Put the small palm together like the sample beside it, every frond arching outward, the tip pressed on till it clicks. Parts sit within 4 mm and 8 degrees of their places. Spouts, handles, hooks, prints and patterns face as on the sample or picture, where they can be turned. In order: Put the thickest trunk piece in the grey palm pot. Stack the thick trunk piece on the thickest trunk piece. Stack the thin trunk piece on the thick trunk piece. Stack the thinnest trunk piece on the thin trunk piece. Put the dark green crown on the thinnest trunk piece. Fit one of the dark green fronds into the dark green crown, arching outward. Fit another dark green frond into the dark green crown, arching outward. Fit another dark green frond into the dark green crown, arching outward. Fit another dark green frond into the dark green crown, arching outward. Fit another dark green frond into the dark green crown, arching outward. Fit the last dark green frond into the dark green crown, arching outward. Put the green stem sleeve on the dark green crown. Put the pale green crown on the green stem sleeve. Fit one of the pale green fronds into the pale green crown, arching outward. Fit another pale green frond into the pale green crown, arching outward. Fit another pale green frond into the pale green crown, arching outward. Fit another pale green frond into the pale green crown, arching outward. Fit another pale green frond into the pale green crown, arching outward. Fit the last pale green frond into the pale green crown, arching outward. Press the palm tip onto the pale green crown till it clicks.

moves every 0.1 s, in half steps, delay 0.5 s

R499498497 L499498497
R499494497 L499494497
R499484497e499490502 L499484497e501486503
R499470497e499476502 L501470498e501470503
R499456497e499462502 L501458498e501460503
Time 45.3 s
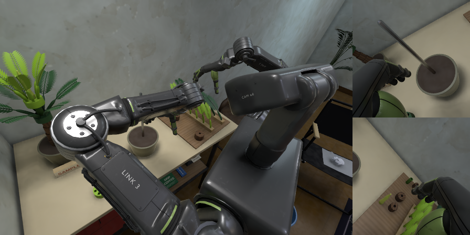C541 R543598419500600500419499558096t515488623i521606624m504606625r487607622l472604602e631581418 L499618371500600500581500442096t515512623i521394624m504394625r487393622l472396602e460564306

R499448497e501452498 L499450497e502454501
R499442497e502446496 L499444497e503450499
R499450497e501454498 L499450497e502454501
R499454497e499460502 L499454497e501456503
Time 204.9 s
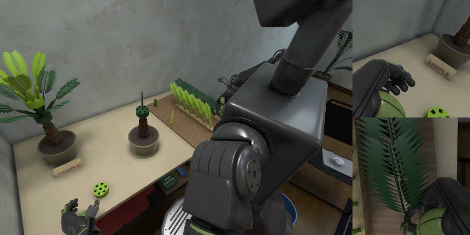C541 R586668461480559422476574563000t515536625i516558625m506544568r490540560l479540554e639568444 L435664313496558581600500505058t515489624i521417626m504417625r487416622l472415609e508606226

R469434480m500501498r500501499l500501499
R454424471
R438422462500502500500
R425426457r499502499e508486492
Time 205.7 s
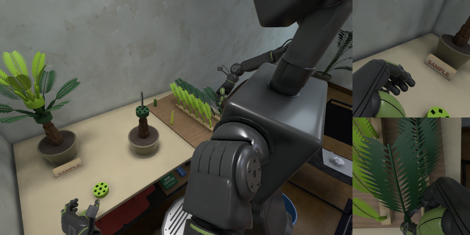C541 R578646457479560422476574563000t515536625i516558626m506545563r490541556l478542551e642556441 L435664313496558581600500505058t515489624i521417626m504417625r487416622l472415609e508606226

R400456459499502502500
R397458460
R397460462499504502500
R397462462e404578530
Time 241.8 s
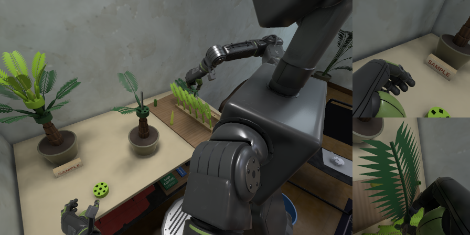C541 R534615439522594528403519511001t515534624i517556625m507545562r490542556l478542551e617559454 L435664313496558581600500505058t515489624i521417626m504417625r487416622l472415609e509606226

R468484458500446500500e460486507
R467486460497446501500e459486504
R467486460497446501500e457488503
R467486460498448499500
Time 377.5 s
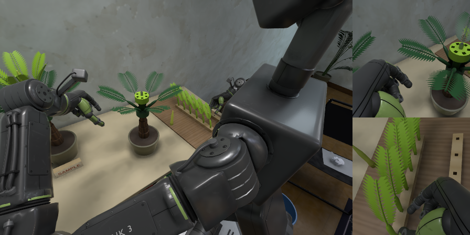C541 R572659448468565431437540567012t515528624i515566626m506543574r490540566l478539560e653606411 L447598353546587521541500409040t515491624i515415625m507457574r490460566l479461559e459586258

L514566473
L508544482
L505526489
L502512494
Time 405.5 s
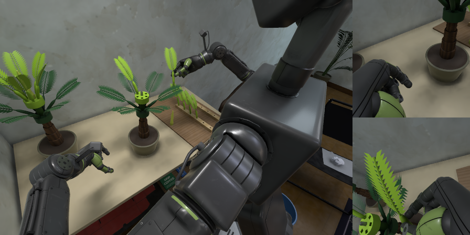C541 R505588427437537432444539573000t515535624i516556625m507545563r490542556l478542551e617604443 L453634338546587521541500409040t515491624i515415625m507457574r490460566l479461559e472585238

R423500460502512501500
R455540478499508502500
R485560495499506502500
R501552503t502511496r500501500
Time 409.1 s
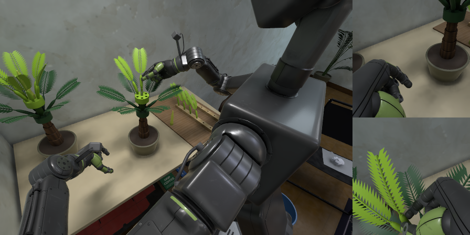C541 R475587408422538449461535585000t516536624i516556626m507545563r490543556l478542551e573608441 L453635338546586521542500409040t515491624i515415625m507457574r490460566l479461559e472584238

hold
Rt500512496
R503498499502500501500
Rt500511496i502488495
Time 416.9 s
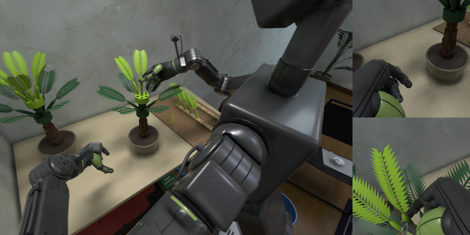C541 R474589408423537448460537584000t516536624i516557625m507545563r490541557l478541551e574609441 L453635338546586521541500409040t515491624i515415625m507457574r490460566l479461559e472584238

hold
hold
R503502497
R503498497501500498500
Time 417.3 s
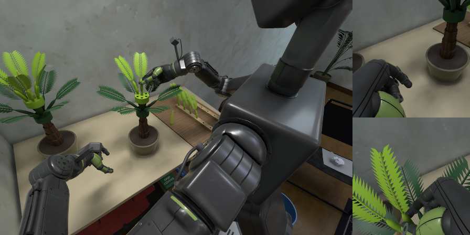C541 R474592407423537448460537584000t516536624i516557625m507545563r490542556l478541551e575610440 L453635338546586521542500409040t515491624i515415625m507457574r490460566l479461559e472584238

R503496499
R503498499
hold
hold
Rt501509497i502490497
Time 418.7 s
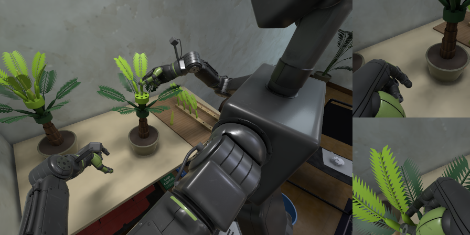C541 R474592407423537448461537584005t515533624i516560626m507545563r490542556l478541551e575610440 L453635338546586521541500409040t515491624i515415625m507457574r490460566l479461559e472584238

Ri500499500m500500502r500500502l500500502
Rm500500502r500500502
R511494505r500500502
R519490511m500500501r500500502
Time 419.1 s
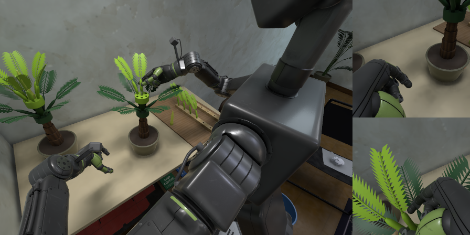C541 R474592407423537448461537584014t515527624i515567625m506544570r490540562l479540556e575610440 L453635338546586521542500409040t515491624i515415625m507457574r490460566l479461559e472584238

R526488516r500500502
R529486519
R532482522
R535476526e535480520
R536464537e537470525
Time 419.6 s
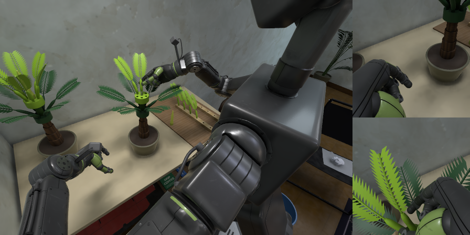C541 R475591408423537448461537584013t515527624i515567626m507543574r490540564l478540559e575610440 L453635337546586521541500409040t515491624i515415625m507457574r490460566l479461559e472584238

R538448553e538462527
R539440567e542458529
R539436582
R544450589
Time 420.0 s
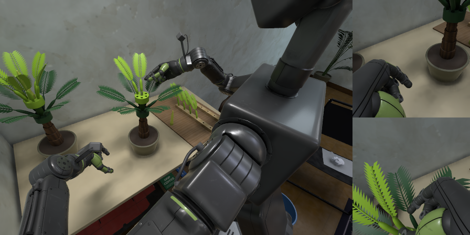C541 R481588412423537448461537584013t515527624i515567626m507543574r490540566l479540559e581608443 L453635338546586521541500409040t515491624i515415625m507457574r490460566l479461559e472584238

R555472594
R567502588501502498500
R576526576505506493500
R580544563506508485500
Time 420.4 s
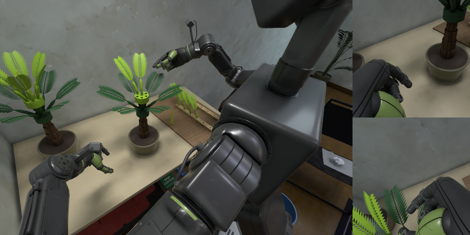C541 R488577425423537448461537584013t515527624i515567626m507543574r490540566l479540559e589600449 L453635338546586521542500409040t515491624i515415625m507457574r490460566l479461559e472584238

R580556552510512476500
R576564542512514472500
R573570534510514472500
R569576526509514469500e560466478
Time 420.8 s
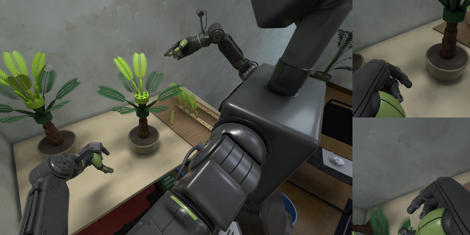C541 R501574445423539449462537585013t515527624i515567626m507543574r490540566l479540559e606594451 L453635338546586521541500409040t515491624i515415625m507457574r490460566l479461559e472584238

R568580519510516467500e536500478
R567586516510516467500
R566590513507516468500
R562594507505516467500
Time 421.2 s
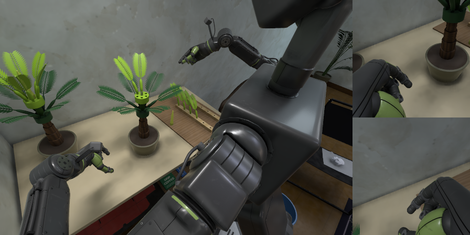C541 R518588456427555459476536590013t515527624i515567626m507543574r490540566l479540559e627586447 L453634338546586521542500409040t515491624i515415625m507457574r490460566l479461559e472585238

R558596501505516467500
R551598498505516467500
R544602493504514467500
R537602490504514467500
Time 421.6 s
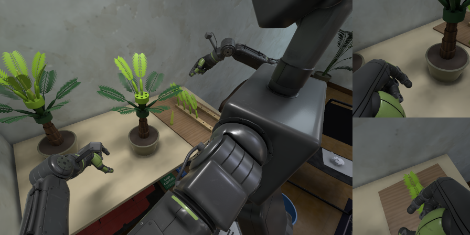C541 R533607461439574471495533594013t515527624i515567626m507543574r490540566l479540559e637584442 L453634338546586521542500409040t515491624i515415625m507457574r490460566l479461559e472585238

R530602487503516468500
R518598484501512472500
R505586483500508480500
R500566485501506487500
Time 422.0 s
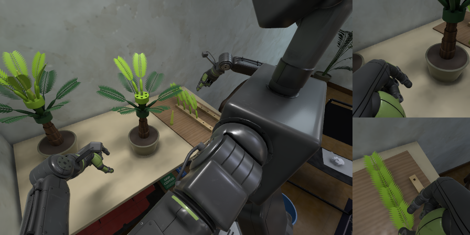C541 R544626462453586480512529595013t515527624i515567626m507543574r490540566l479540559e640588439 L453634338546586521542500409040t515491624i515415625m507457574r490460566l479461559e472585238

R498544490501504494500
R499526493
R500510496
hold
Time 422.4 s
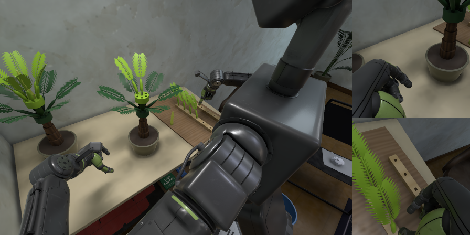C541 R552652459474595485529522593013t515527624i515567626m507543574r490540566l479540559e635597438 L453635338546587521541500409040t515491624i515415625m507457574r490460566l479461559e472585238

hold
hold
hold
R500500500
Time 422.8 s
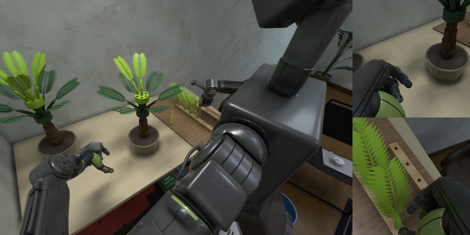C541 R551661457478596486532521592013t515527624i515567626m507543574r490540566l479540559e631605435 L453634338546586521541500409040t515491624i515415625m507457574r490460566l479461559e472585238

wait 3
R496510498503500499500
R490522498
R490526498502498501500
R494524499
R497514497
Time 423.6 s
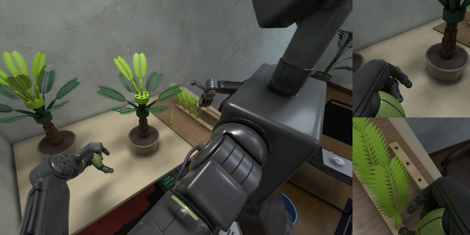C541 R551661458478596486532521592013t515527624i515567626m507543574r490540566l479540559e630606435 L453635338546586521542500409040t515491624i515415625m507457574r490460566l479461559e472585238

hold
hold
Rt500504500i500494500
hold
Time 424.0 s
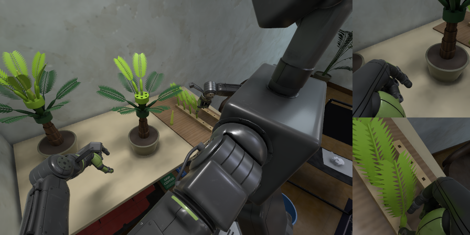C541 R549665458478597487531519593013t515527624i515567626m507543574r490540566l479540559e629609434 L453635338546586521542500409040t515491624i515415625m507457574r490460566l479461559e472585238

Rt500504500i500494500
Rt500504500i501494500
Ri501494500
Rt500503500i501494500
Rt500504500i500499499
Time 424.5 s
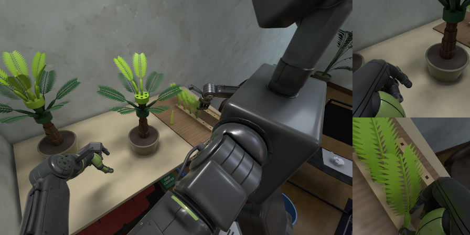C541 R549667457478597487531519593013t515527624i515567626m507543574r490540566l479540559e628610433 L453634338546586521541500409040t515491624i515415625m507457574r490460566l479461559e472585238

Rt500502500
R501500498t500503499i501493498
Rt500507498i502488497m500500497r500500498l500500498
Rt501510496i503485495r500500497
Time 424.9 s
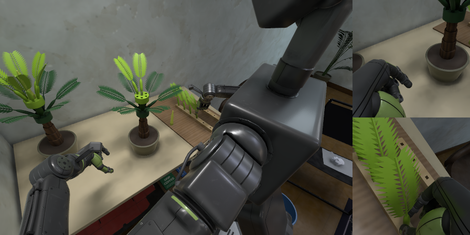C541 R549667457478597487531519593003t515532624i516559626m507543574r490540566l479540559e628610433 L453635338546586521541500409040t515491624i515415625m507457574r490460566l479461559e472585238

Ri502486495m500500497l501500497
Rm500500497r500500497
Rm500500497r500500497l501501498
Ri502488496m500500497l500500498
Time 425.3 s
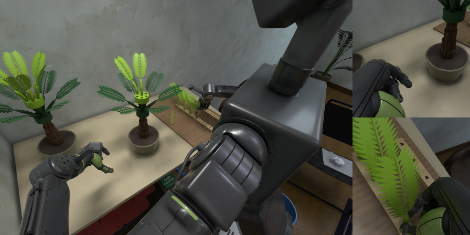C541 R549667457478597487531519593002t515534624i516558626m507543574r490540566l479540559e628610433 L453635338546586521542500409040t515491624i515415625m507457574r490460566l479461559e472585238

Rt501508498i502491497
Rt500503499i500497499m500500501r500500501l500499500
Rt500499500i500501500l500500501
Rt500497500i499503500
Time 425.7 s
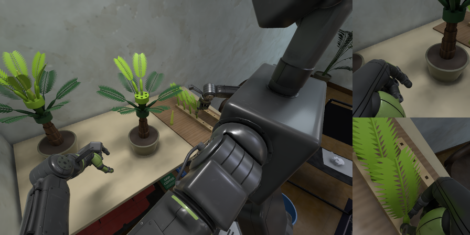C541 R549667457478597487531519593001t515534624i516556626m507544570r490540562l479540556e628610433 L453634338546586521541500409040t515491624i515415625m507457574r490460566l479461559e472585238

Rt500497500
hold
Rt500501500
R502498501
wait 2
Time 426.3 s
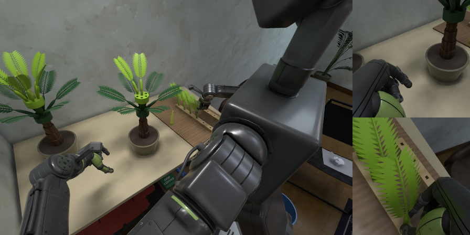C541 R549667457478597487531519593004t515532624i516559626m507544569r490540562l479540556e628610433 L453634338546586521542500409040t515491624i515415625m507457574r490460566l479461559e472585238

R500500500
R497500501
Ri500503499m500500501r500500501l500500501
hold
Ri500503500m500500501r500500501
Rt500499500m500500502r500500502l500500502
hold
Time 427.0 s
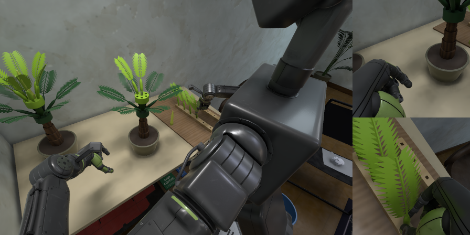C541 R549667457478597487531519593004t515532624i516559626m507544569r490540562l479540556e628610433 L453634338546586521542500409040t515491624i515415625m507457574r490460566l479461559e472585238

Rt500503501i500495500m499500503r500500503l501499503
hold
Ri500494500
Rt500503500i501496500m500500501
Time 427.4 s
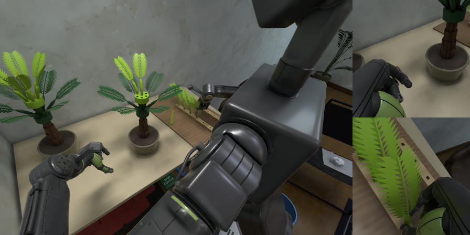C541 R548667457478597487531519593006t515532624i516562626m507544571r490540564l478540557e628611433 L453635338546586521541500409040t515491624i515415625m507457574r490460566l479461559e472585238

Rt500505498i501495498r500500499l500500499
Rt501510497i502492497m500500498r500500497l500500498
Rt501513495i502489495m500500497l500500497
Rt501512496r500500497l501500497
Ri501489496m500500497r500500497
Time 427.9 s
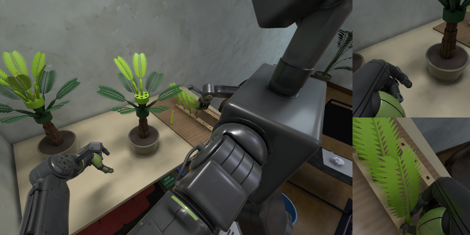C541 R548667457478597487531519593002t515534625i516559626m506544574r490540566l479539560e628611433 L453635338546586521541500409040t515491624i515415625m507457574r490460566l479461559e472585238

R500498500m500500497r500500497l501501497
Rm500500497r500500497
R501496498
R501484498i502488496m500500497r500500497l500500498
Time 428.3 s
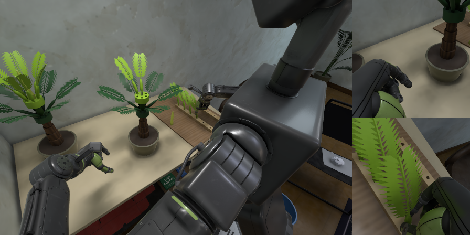C541 R548667457478597487531519593000t515535624i517557625m506544572r490540564l479539557e628611433 L453635338546586521541500409040t515491624i515415625m507457574r490460566l479461559e472585238

R500472500
R500464500
R494460498500496500500m500500497r499501499l500501499
R483450495500488500500e489484519
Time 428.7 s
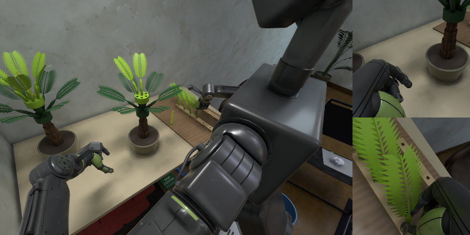C541 R548667457478597487531519593000t515536624i516557625m506544569r491540560l480540554e627611433 L453635338546586521541500409040t515491624i515415625m507457574r490460566l479461559e472585238

R471438492500478500500e483480523
R465432489500464500500m500501498r500501499l500501499
R464430489500452500500
R466434488499446502500
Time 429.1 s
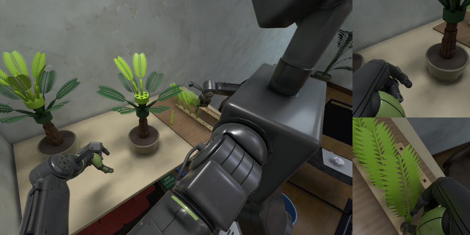C541 R548661457478597487531519593000t515536624i516557625m506544566r491540558l479540553e628609434 L453635338546586521541500409040t515491624i515415625m507457574r490460566l479461559e472585238

R471440487499446502500t502511497r500502499
R475442487499446502500
R474440489499446502500
R473440486499446502500
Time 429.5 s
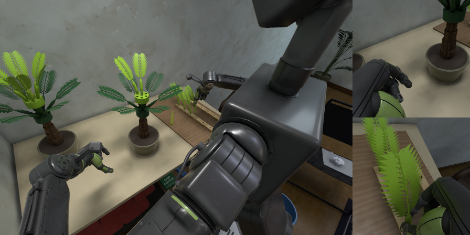C541 R541648455482597483510519598000t515536624i516557625m506545564r490541557l479541552e625605439 L453634338546586521541500409040t515491624i515415625m507457574r490460566l479461559e472584238

R474442484499444502500
R474442484499444502500
R477442483499446502500
R477442482500446500500
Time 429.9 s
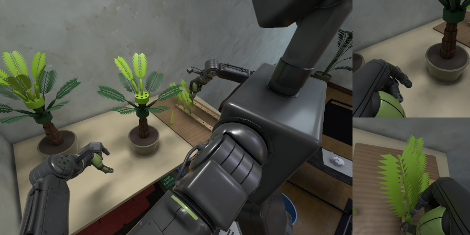C541 R535635452490597477470519593001t515535624i516557625m506545563r490543556l478541551e623599443 L453635338546586521541500409040t515491624i515415625m507457574r490460566l479461559e472585238

R476442479500446500500
R475442476499446502500
R477442477499446502500
R478442475499444502500
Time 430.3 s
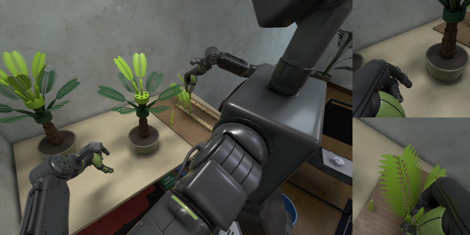C541 R529622449500597474434519573001t515535624i516557625m506545563r490543556l478541551e620595447 L453635338546586521541500409040t515491624i515415625m507457574r490460566l479461559e472585238

R477444473500446500500
R476446470500446500500
R477448468499446502500e434472511
R476450465499446502500e444458513
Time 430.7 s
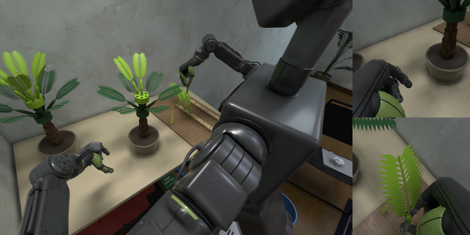C541 R524610445510597476411519540001t515535624i516557625m506545563r490543556l478541551e610593450 L453635338546586521541500409040t515491624i515415625m507457574r490460566l479461559e472584238

R475452463500446500500e445450511
R474454460498446499500e447450507
R473458458497446501500e442446503
R472462455497446501500e440450498
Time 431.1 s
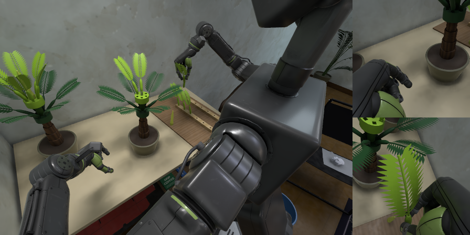C541 R518598439519596482402519500001t515535624i516557625m506545563r490543556l478541551e596591453 L453635338546586521541500409040t515491624i515415625m507457574r490460566l479461559e472584238

R470464454500446500500e438450493
R468470453500446500500e438448488
R467474451497448501500e437448484
R465478450497448501500e436452477 Le499502502
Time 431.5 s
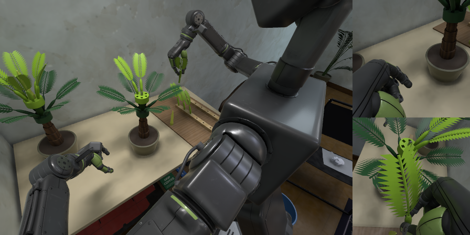C541 R512588431525596490410519460001t515535624i516557625m506545563r490543556l478541551e584581455 L453634338546586521541500409040t515491624i515415625m507457574r490460566l479461559e472584238

R464480452499446502500e432452471
R462486453499446502500e431460463
R460488452500446500500e428460456
R457492449500446500500e425456448
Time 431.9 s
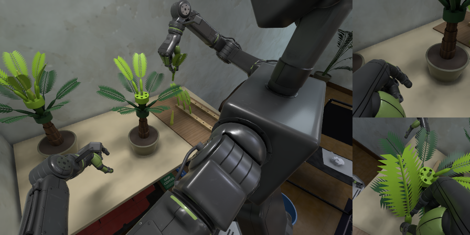C541 R505581421527596501434519427001t515535624i516557625m506545563r490543556l478541551e570569454 L453635338546586521541500409040t515491624i515415625m507457574r490460566l479461559e472584238

R453492447499448502500e430452441
R451500448498456499500e433456434
R453502453500466500500e440462433
R461502464499478502500e452478444
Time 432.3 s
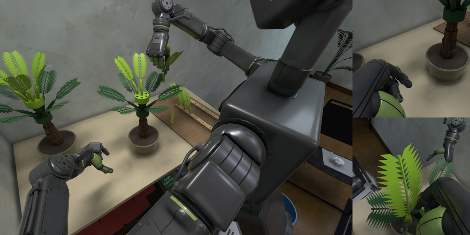C541 R496578411525596511469519407001t515535624i516557625m506545563r490543556l478541551e556559448 L453635338546586521542500409040t515491624i515415625m507457574r490460566l479461559e472585237

R475502476499488502500e467496462
R489500491e483500479
Re495496491
hold
